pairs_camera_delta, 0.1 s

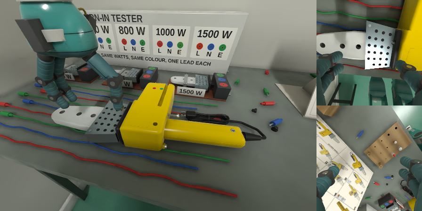R 527 -84 64, -3 75 66, -80 38 -46, 104, tips 0 -61 145, 12 60 147, -12 60 147. L -130 -9 237, 0 77 64, 99 10 -12, 90, tips 0 54 146, 12 -53 147, -12 -53 147. Base. Head 14 40. Camera 244, 0 -77 -64

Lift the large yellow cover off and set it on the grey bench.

R: position x=-36 y=-6 z=+8 rotation rx=+0.0 ry=-6.9 rz=-5.8 grip=+1 thumb thumb_x=+0 thumb_y=+0 thumb_z=+0 index index_x=+0 index_y=+0 index_z=+0 middle middle_x=+0 middle_y=+0 middle_z=+0 | L: position x=+0 y=+1 z=+1 rotation rx=-0.1 ry=+0.0 rz=+0.0 thumb thumb_x=+0 thumb_y=-1 thumb_z=+1 index index_x=+0 index_y=+0 index_z=+0 middle middle_x=+0 middle_y=+0 middle_z=+0 | base forward=+0 left=+0 turn_left=+0.0
